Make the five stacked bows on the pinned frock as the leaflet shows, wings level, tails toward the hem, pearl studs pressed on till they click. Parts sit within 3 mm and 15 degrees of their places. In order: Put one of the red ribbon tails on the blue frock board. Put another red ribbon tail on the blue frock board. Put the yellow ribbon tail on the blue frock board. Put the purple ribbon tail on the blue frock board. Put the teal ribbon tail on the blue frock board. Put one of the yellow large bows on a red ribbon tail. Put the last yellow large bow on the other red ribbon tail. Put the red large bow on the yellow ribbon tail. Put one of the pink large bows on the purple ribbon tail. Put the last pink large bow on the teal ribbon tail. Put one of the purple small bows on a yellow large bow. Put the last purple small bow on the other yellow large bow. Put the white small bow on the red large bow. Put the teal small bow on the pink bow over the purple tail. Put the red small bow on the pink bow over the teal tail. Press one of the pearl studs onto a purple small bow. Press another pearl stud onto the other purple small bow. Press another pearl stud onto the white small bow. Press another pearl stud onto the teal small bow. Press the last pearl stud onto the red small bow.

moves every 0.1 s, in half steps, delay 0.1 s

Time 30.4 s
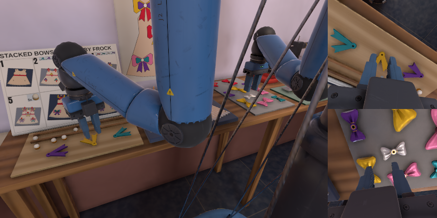C530 R599581436500600500592500539037e600542359 L443581355500600500427500432024e508541313

L500512500
L500526500
L499540498
L499548498
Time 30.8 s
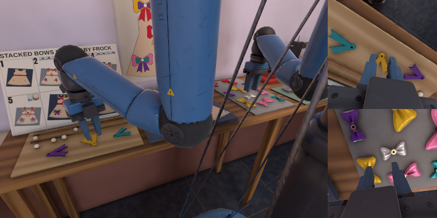C530 R599581436500600500592500539037e600542359 L443584355500600500427500432024e508541313

L502542499
L502528499
L500514500
L500504500
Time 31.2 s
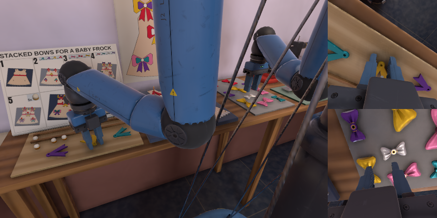C530 R599581436500600500592500539037e600542359 L443593355500600500426500432024e510541312

hold
L500500500500500500476
hold
hold
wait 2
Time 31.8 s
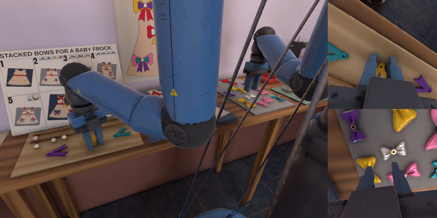C530 R599581436500600500592500539037e600542359 L443593355500600500427500432014e510541312

hold
hold
hold
L500486500
L501470502
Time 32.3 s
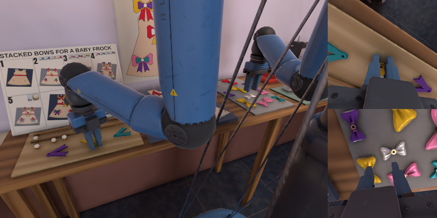C530 R599581436500600500592500539037e600542359 L443593355500600500427500432014e510541312

L504450505
L509436511500504500500
L517452523500526500500
L524478533500552500500
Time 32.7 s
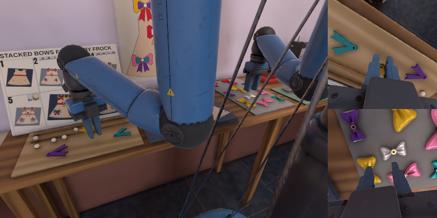C530 R599581436500600500592500539037e600542359 L444582357500600500424500435014e509541313

L533492544500568500500
L540496555502574499500
L541498558502574499500
L544500559502576499500
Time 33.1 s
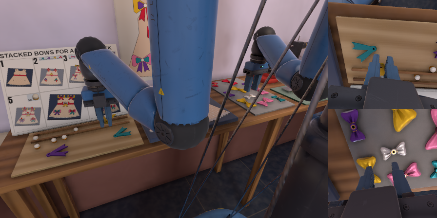C530 R599581436500600500592500539037e600542359 L452580367499600500402499482014e507541312

L546500558501576497500
L543500557501576497500
L541500558502576499500
L544500559502576499500
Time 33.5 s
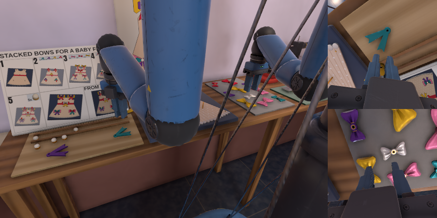C530 R599581436500600500592500539037e600542359 L462580380500600500408500540014e503541315

L544498559502574499500
L543498557500574500500
L541498558502576499500
L540498556501576497500
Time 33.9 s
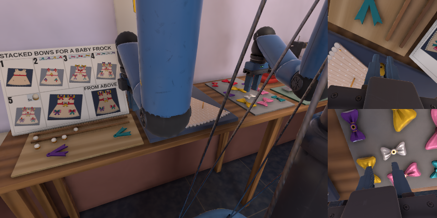C530 R599581436500600500592500539037e600542359 L473579395499600500452500588014e499541323

L539500553502574499500
L537500549502574499500
L541498554500574500500
L546496563500572500500
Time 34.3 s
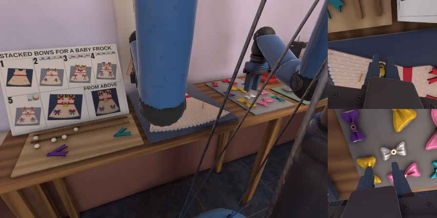C530 R599581436500600500592500539037e600542359 L480580405500600500501500600014e498541329

L546498563501572497500
L545498561501574497500
L543498557502576499500
L542498556502576499500
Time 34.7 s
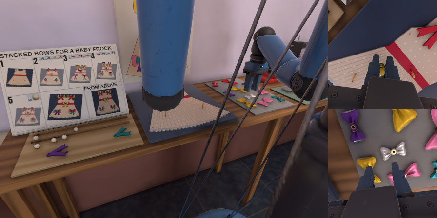C530 R599581436500600500592500539037e600542359 L490579419500600500555500583014e498539341

L541498554502570499500
L537498549500564500500
L527498536500548500500
L517498523502530499500
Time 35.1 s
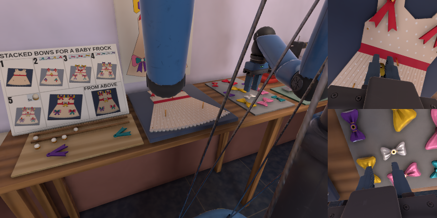C530 R599581436500600500592500539037e600542359 L499579431500600499589501545014e500535352

L507498510502514499500
hold
hold
hold
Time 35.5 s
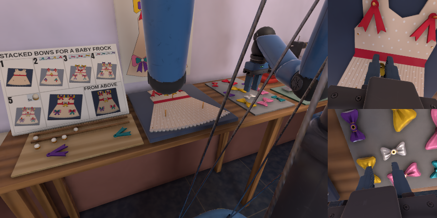C530 R599581436500600500592500539037e600542359 L500579433500600500593500536014e500534355

L512502501
L523506503
L531508506
L531508506
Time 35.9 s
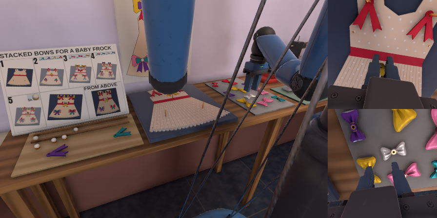C530 R599581436500600500592500539037e600542359 L504580433500600500593500536014e501534355

L519508503
L504510500
L500510500
L499508498
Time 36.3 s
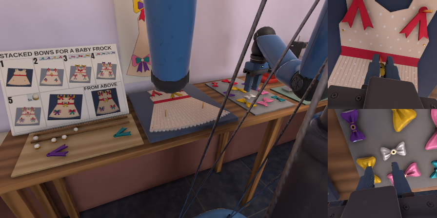C530 R599581436500600500592500539037e600542359 L507582434500600500593500536014e502534355

L499512498
L500520500
L500524500
L500524500
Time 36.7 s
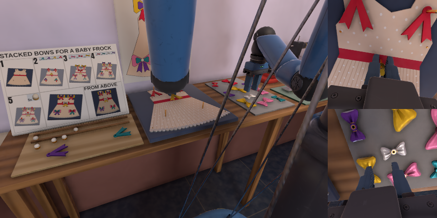C530 R599581436500600500592500539037e600542359 L507586434500600500593500536014e502534355

L500520500
L500514500
hold
L502502499
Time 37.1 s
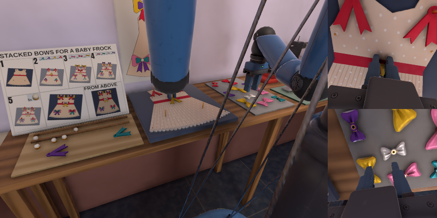C530 R599581436500600500592500539037e600542359 L507590434500600500593500536014e502534355

hold
hold
L500500500500500500514
L500500500500500500509
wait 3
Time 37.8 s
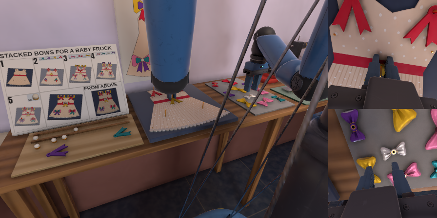C530 R599581436500600500592500539037e600542359 L507590434500600500593500536016e502534355

hold
hold
hold
hold
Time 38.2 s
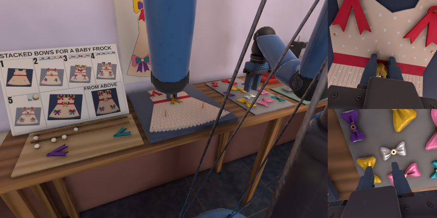C530 R599581436500600500592500539037e600542359 L507590434500600500593500536023e502534355

hold
L499486498
L499470498500498500500
L492452492500496500500
L482444484500492500500
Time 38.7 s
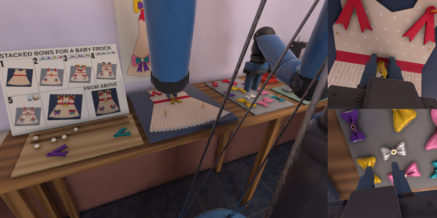C530 R599581436500600500592500539037e600542359 L507585434500600500593500537023e502534354

L457464462500478500500
L433490438497466499500
L422500428497462499500
L420500428500462500500
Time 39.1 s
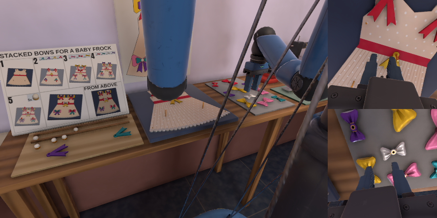C530 R599581436500600500592500539037e600542359 L496579424500600500584500554023e499538344

L422502428501462502500
L422502428498462501504
L422500428498462501500
L420500428498462501500
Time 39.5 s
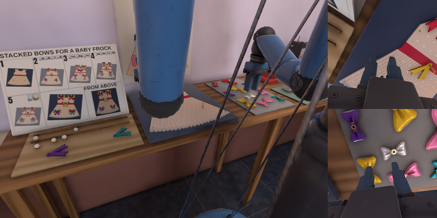C530 R599581436500600500592500539037e600542359 L480579409501600501567499574023e497540334

L420502428498460501500
L420502428499460503497
L420502428499462503500
L420500428498462501500
